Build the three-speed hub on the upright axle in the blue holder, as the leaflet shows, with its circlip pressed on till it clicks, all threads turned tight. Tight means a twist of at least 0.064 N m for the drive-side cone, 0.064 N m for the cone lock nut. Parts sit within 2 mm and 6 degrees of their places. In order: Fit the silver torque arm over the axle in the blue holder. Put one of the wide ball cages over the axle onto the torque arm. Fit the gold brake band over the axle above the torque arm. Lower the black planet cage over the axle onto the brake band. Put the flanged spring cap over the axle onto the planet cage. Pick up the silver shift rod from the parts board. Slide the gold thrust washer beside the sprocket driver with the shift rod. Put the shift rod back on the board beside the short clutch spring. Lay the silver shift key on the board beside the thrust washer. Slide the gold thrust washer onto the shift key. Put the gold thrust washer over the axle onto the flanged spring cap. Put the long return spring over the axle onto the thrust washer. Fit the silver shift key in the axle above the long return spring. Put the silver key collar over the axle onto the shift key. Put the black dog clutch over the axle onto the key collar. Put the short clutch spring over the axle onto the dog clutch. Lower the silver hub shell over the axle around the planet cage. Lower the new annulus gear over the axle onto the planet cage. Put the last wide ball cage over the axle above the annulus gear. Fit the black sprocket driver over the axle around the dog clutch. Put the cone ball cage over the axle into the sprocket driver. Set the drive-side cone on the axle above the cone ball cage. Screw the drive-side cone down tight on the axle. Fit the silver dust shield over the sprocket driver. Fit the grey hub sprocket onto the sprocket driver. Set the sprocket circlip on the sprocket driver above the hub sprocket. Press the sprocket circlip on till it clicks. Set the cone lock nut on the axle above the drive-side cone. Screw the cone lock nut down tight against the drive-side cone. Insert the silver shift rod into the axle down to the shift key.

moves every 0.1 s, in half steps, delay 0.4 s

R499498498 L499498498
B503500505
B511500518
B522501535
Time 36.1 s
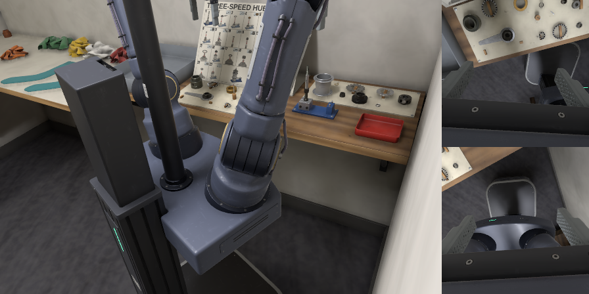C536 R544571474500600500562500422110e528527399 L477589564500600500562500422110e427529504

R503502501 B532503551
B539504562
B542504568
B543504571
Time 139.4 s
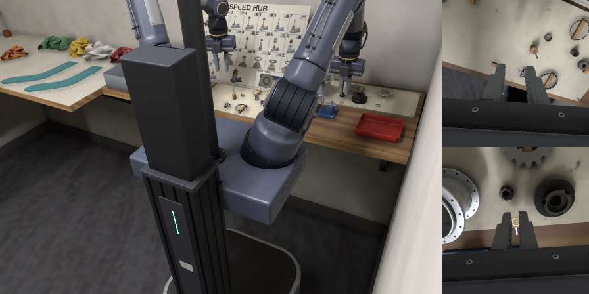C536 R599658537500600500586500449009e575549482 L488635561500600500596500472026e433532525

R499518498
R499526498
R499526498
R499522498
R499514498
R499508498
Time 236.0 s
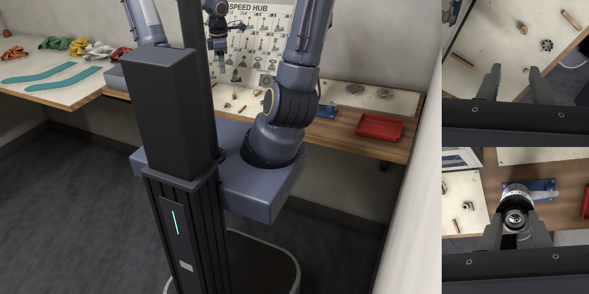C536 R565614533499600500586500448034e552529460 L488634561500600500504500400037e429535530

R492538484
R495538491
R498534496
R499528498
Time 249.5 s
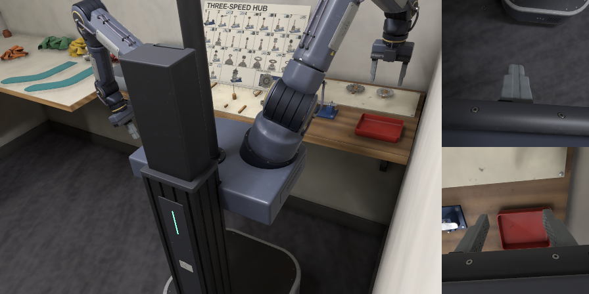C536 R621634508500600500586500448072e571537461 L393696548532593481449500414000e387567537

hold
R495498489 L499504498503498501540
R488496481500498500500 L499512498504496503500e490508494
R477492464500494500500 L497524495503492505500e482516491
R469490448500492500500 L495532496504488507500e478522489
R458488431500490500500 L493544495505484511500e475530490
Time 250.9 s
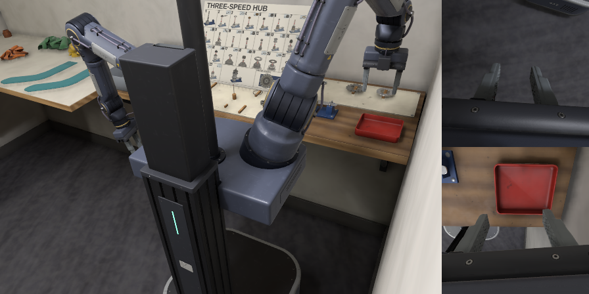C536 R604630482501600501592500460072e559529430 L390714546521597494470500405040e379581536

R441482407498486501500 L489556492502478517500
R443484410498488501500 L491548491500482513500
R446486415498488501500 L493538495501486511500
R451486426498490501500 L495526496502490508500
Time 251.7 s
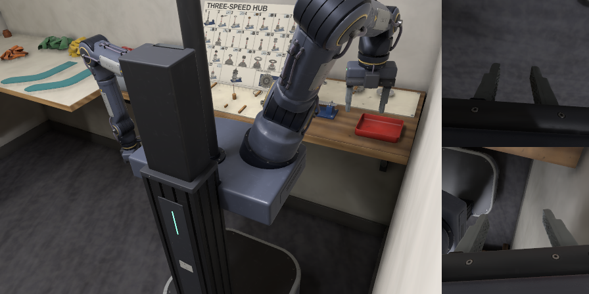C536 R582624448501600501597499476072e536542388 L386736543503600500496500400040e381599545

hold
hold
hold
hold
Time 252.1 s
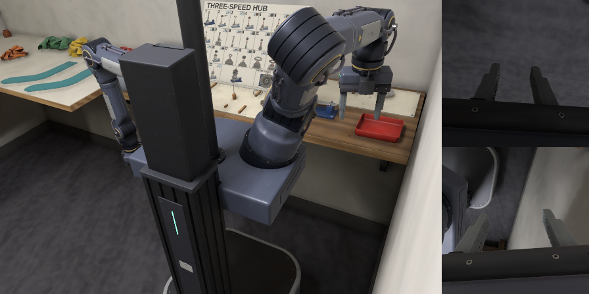C536 R575622439501600500598499481072e526550379 L385738543500600500499500400040e381602546

hold
R504500500 L503498501
hold
hold
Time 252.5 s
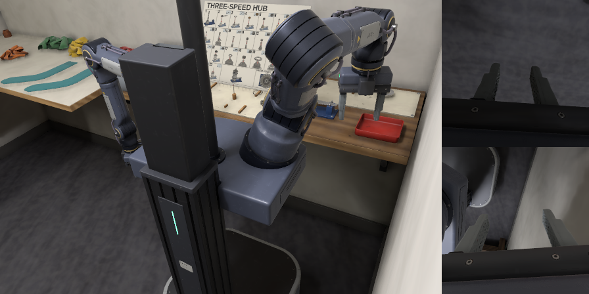C536 R575622438501600500598499480072e526550379 L385738543500600500499500400040e381602546

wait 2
R500504500 L500502500
R502510499e503512496 L500508500e500510500
R502516499e503520496 L502516499e500518500
R502522499e501528497 L502524499e500524500
R500528500e498530501 L500528500e500530500
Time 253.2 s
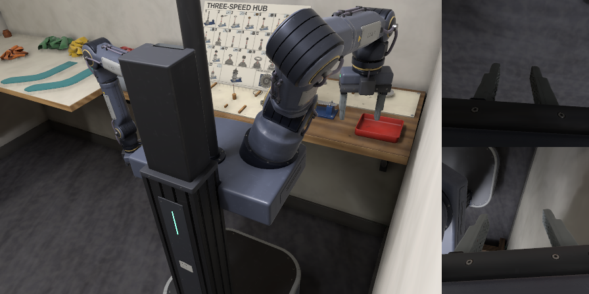C536 R575622439501600500598499480072e526550379 L386738543500600500499500400040e382602547

R500538500e498538501 L500536500e500536500
R502544499e500542500 L500540500e501542502
R502548499e503542501 L502546499e501548502
R502554499e503540501 L500554500e500554500
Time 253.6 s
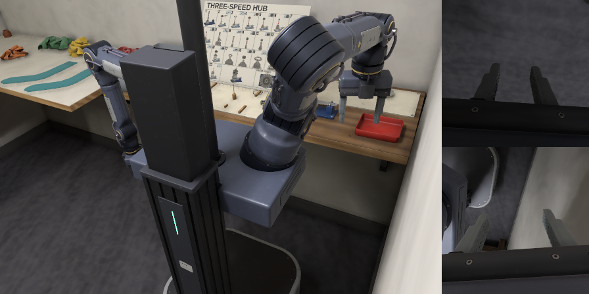C536 R575625439501600500598499481072e527553379 L386741543500600500499500400040e382605547

R500550500e501542502 L500550500e500550500
R500546500e500544500 L500544500e500546500
R502540499e500544500 L502538499e500540500
R502542499e500544500 L502542499e500542500
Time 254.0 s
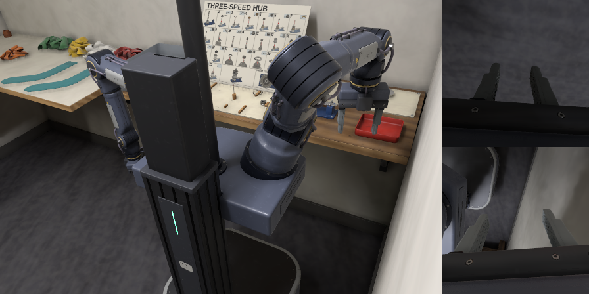C536 R575635439501600500598499480072e527563379 L386751543500600500499500400040e382616547

R502542499e500544500 L500542500e500542500
R502544499e500544500 L500544500e500544500
R502546499e500542500 L500542500e500544500
R500544500e500544500 L500542500e500544500
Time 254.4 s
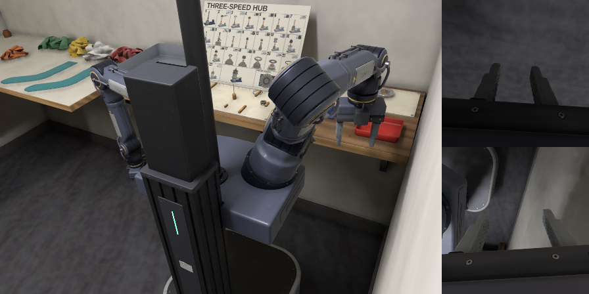C536 R575644439501600500598499480072e527570379 L386760543500600500499500400040e382623547

R500544500e500544500 L500542500e500544500
R502542499e500544500 L502542499e500542500
R502542499e500544500 L502542499e500542500
R502540499e500544500 L500540500e500542500
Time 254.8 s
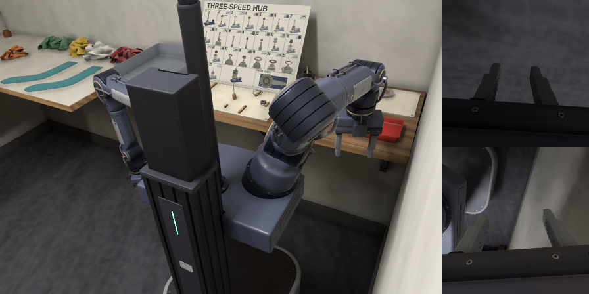C536 R575653439501600500598499480072e527579379 L386769543500600500499500400040e382632547

R500544500e500542500 L500542500e500544500
R500548500e500544500 L500544500e500546500
R502544499e500544500 L500542500e500542500
R502542499e500546500 L500542500e500542500
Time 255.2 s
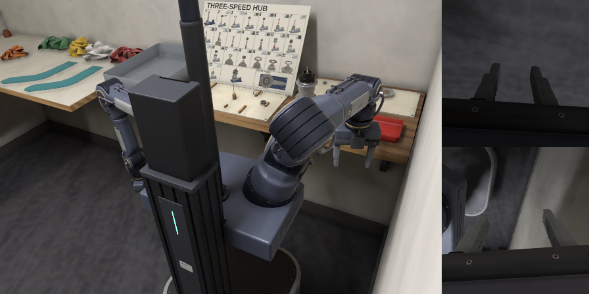C536 R575662439501600500598499480072e527588379 L386778543500600500499500400040e382641547

R502544499e500544500 L502544499e500546500
R500544500e500542500 L500542500e500544500
R499544498e500542500 L500542500e500544500
R502540499e498544501 L500538500e500540500
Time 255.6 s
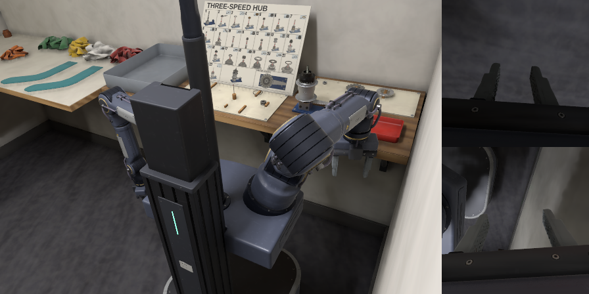C536 R575671439501600500598499480072e527597379 L386787543500600500499500400040e382650547

R502540499e500544500 L502540499e500540500
R502542499e500544500 L500542500e500542500
R500546500e500544500 L500546500e500546500
R500546500e500544500 L500544500e500546500
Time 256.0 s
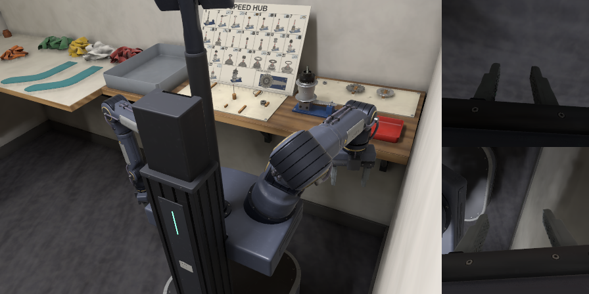C536 R575680439501600500598499480072e527606379 L386796543500600500499500400040e382659547

R500544500e500544500 L502542499e500544500
R502542499e500544500 L500542500e500542500
R502542499e500544500 L500542500e500542500
R500544500e500544500 L500542500e500544500
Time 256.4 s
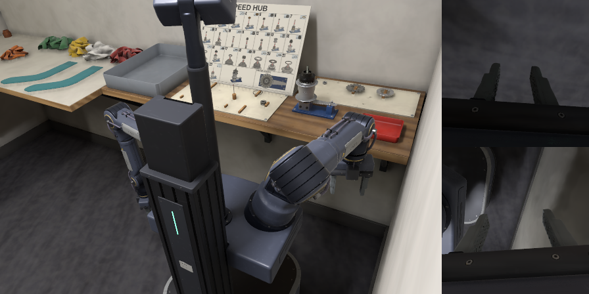C536 R575688439501600500598499480072e527615379 L386804543500600500499500400040e382668547

R500546500e500544500 L500544500e500544500
R502542499e500544500 L500540500e500542500
R502544499e500544500 L502544499e500544500
R502544499e500544500 L500542500e500544500
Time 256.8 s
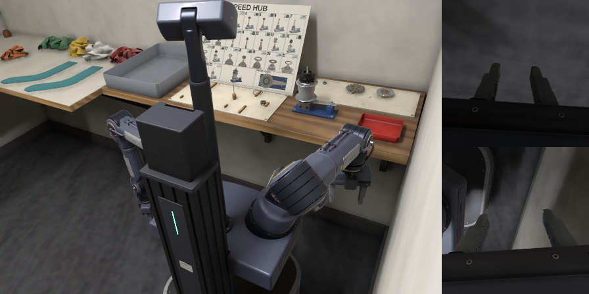C536 R575697439501600500598499480072e527624379 L386814543500600500499500400040e382677547

R500546500e500544500 L500544500e500544500
R500542500e500544500 L500540500e500542500
R500542500e500544500 L502542499e500544500
R502540499e499544498 L500540500e500540500
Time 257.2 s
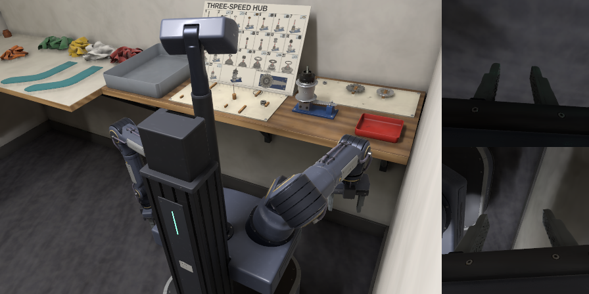C536 R575706439501600500598499480072e527633379 L386822543500600500499500400040e382686547

R502534499e499544498 L500534500e500534500
R500530500e499542498 L500528500e500528500
R500522500e497530499 L500518500e500520500
R502514499e500516500 L500512500
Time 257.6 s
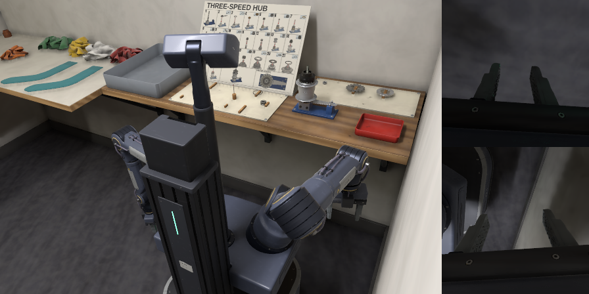C536 R575715439501600500598499480072e527642379 L386832543500600500499500400040e382695547

Re500506500
hold
R500502500
hold
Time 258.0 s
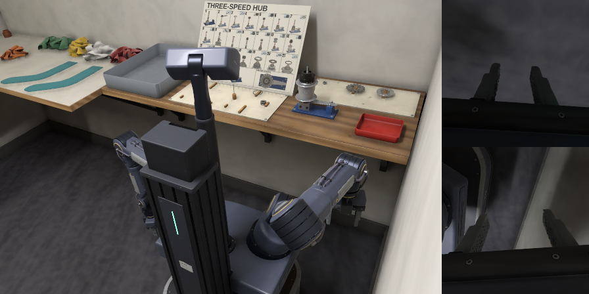C536 R575721439501600500598499481072e526650379 L386837543500600500499500400040e382701547

hold
L500502500
R500508500e500506500 L500508500e500508500
R500522500e500520500 L500520500e500522500
R500538500e500536500 L500536500e500536500
R502550499e500544500 L500550500e500550500
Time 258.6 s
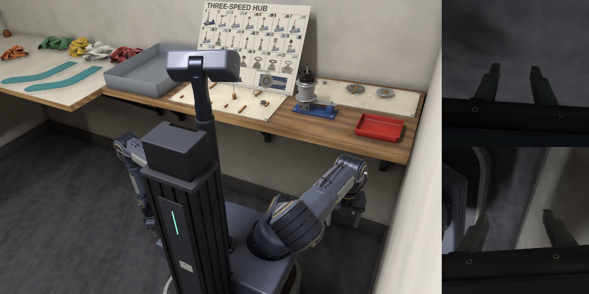C536 R575722439501600500598499480072e526650379 L386838543500600500499500400040e382701547

R502556499e501544502 L500556500e500556500
R500554500e501544502 L500552500e500554500
R500546500e500544500 L500544500e500546500
R502544499e500546500 L500542500e500544500
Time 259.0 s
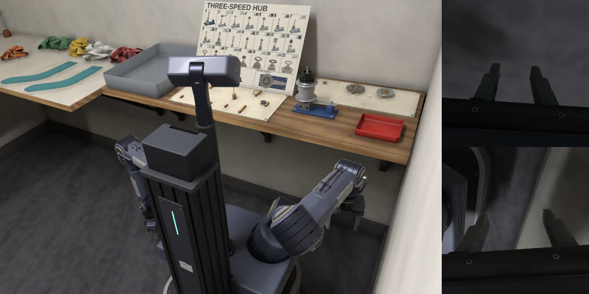C536 R575728439501600500598499480072e527654379 L386844543500600500499500400040e382706547

R502544499e500546500 L500544500e500544500
R500540500e499548498 L500538500e500540500
R500524500e498542496 L500524500e500524500
Re499522498
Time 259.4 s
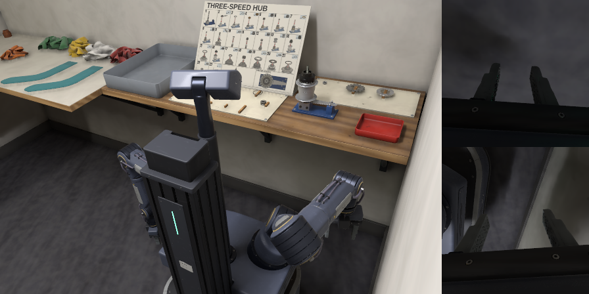C536 R575738439501600500598499480072e527663379 L386854543500600500499500400040e382716547

hold
hold
hold
hold
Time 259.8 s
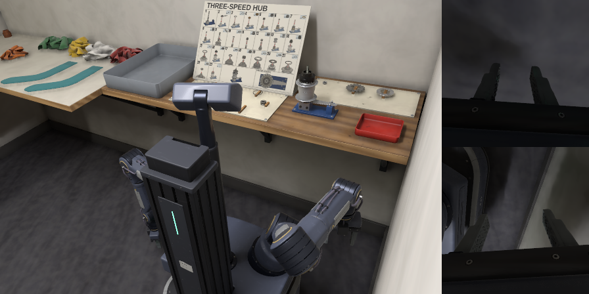C536 R575744439501600500598499480072e526673379 L386861543500600500499500400040e382724547

L509500504
L519500511500502500500
L538500521500504500500
L552502532500506500500
L574502543500510500500
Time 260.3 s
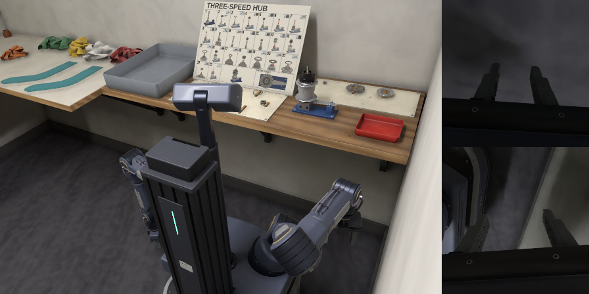C536 R575744439501600500598499480072e526673379 L386861543500600500499500400040e382724547

L584502549498512501500
L593502556500512500500
L595504555500512500500
L601504552500512500500
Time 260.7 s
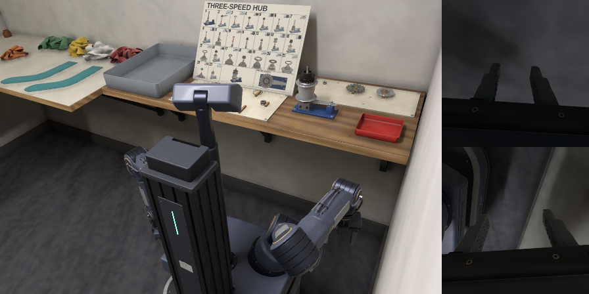C536 R575744439501600500598499480072e526673379 L393861547500600501496501400040e387724553

L603502548500512500500
L601502536500512500500
L607502529500514500500
L610502518500514500500
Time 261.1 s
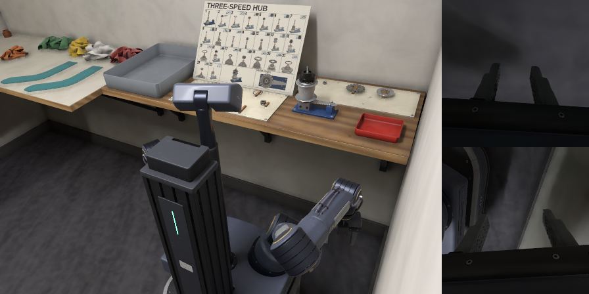C536 R575744439501600500598499480072e526673379 L410862558500600500488500401040e405725566

L611502511500514500500
L612502504500514500500
L613504501500514500500
R499500498 L605504494500512500500e607502490
